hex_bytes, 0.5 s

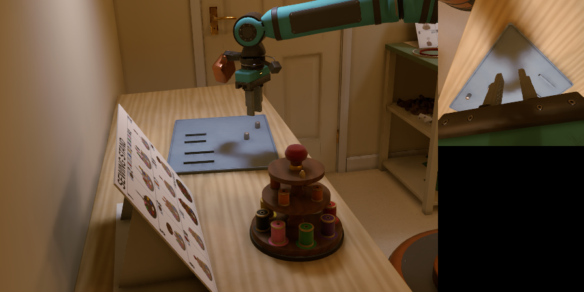R 74 444 1302, 1 100 -1, -58 -1 -81, 29. Camera 601, -2 39 92, 100 6 0

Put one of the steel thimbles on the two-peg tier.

46C458ADB7F580185DBC0
